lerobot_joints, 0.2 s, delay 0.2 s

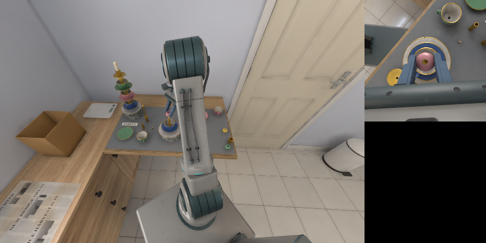R joints 13 27 -15 102 31 74 36, 492 -102 1036, -9 49 -87, 98 19 1, 29. Torso joints 543. Base. Head -31 48. Camera -9 109 1553, 58 -35 -74, -52 -86 0
{"j1.pos": 13.3, "j2.pos": 26.7, "j3.pos": -15.4, "j4.pos": 102.5, "j5.pos": 31.2, "j6.pos": 74.3, "j7.pos": 36.3, "grip.pos": 26, "t1.pos": 542.7, "forward.pos": 0.0, "left.pos": 0.0, "turn_left.pos": 0.0, "pan.pos": -31.0, "tilt.pos": 47.6}

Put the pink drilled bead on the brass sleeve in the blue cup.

{"j1.pos": 13.4, "j2.pos": 27.4, "j3.pos": -15.2, "j4.pos": 102.9, "j5.pos": 31.5, "j6.pos": 73.4, "j7.pos": 35.7, "grip.pos": 20, "t1.pos": 542.7, "forward.pos": 0.0, "left.pos": 0.0, "turn_left.pos": 0.0, "pan.pos": -30.9, "tilt.pos": 47.6}
